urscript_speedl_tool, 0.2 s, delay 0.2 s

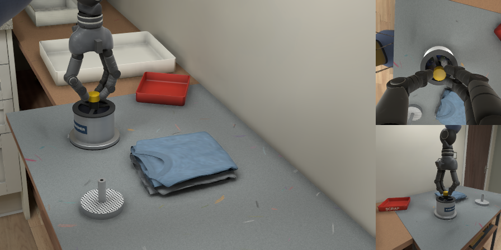R -211 640 1335, 0 100 0, 83 0 55, 22, tips 0 -23 176, 15 22 178, -15 21 178. Camera 776, 2 48 88, 100 -5 0

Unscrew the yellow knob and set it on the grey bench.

speedl(in_tool([0.001, -0.001, -0.002, 0.00, 0.01, -0.01]), a=5)
rq_move(243)
set_thumb([0.000, 0.000, 0.000])
set_index([0.000, 0.000, 0.000])
set_middle([0.000, 0.000, 0.000])
